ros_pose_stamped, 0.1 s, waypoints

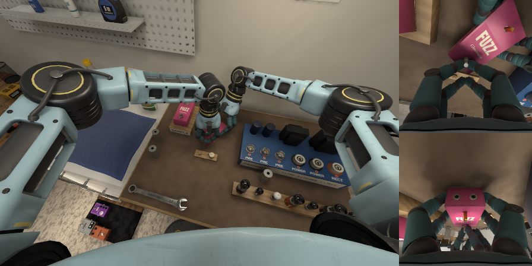R 503 -123 31, -28 35 -89, -77 -63 0, 54, tips 19 -36 131, 19 35 131, -19 34 131, -19 -36 131. L 437 -64 59, -7 0 -100, -4 -100 0, 1, tips 18 9 129, 19 -7 129, -19 -6 130, -19 5 130. Base. Camera 122 -6 551, 56 -5 -83, -9 -100 0
right_pose: {position: {x: 0.5029, y: -0.1228, z: 0.0309}, orientation: {x: -0.879, y: 0.416, z: 0.210, w: 0.102}}
right_gripper: {position: 0.0541}
right_thumb: {thumb_x: 0.0187, thumb_y: -0.0355, thumb_z: 0.1306}
right_index: {index_x: 0.0186, index_y: 0.0348, index_z: 0.1309}
right_middle: {middle_x: -0.0186, middle_y: 0.0345, middle_z: 0.1308}
right_ring: {ring_x: -0.0186, ring_y: -0.0358, ring_z: 0.1310}
left_pose: {position: {x: 0.4366, y: -0.0635, z: 0.0591}, orientation: {x: -0.999, y: 0.018, z: 0.034, w: 0.002}}
left_gripper: {position: 0.0005}
left_thumb: {thumb_x: 0.0183, thumb_y: 0.0093, thumb_z: 0.1288}
left_index: {index_x: 0.0186, index_y: -0.0075, index_z: 0.1295}
left_middle: {middle_x: -0.0186, middle_y: -0.0056, middle_z: 0.1298}
left_ring: {ring_x: -0.0186, ring_y: 0.0051, ring_z: 0.1300}
base: {forward: 0.0000, left: 0.0000, turn_left: 0.000}

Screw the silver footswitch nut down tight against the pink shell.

right_pose: {position: {x: 0.5035, y: -0.1228, z: 0.0302}, orientation: {x: -0.879, y: 0.416, z: 0.211, w: 0.099}}
right_gripper: {position: 0.0390}
right_thumb: {thumb_x: 0.0186, thumb_y: -0.0211, thumb_z: 0.1285}
right_index: {index_x: 0.0186, index_y: 0.0113, index_z: 0.1251}
right_middle: {middle_x: -0.0186, middle_y: 0.0109, middle_z: 0.1250}
right_ring: {ring_x: -0.0186, ring_y: -0.0108, ring_z: 0.1260}
left_pose: {position: {x: 0.4377, y: -0.0586, z: 0.0467}, orientation: {x: -0.989, y: 0.143, z: 0.042, w: 0.007}}
left_gripper: {position: 0.0000}
left_thumb: {thumb_x: 0.0183, thumb_y: -0.0022, thumb_z: 0.1243}
left_index: {index_x: 0.0186, index_y: 0.0151, index_z: 0.1180}
left_middle: {middle_x: -0.0186, middle_y: 0.0150, middle_z: 0.1183}
left_ring: {ring_x: -0.0186, ring_y: -0.0154, ring_z: 0.1185}
base: {forward: 0.0001, left: 0.0000, turn_left: 0.000}
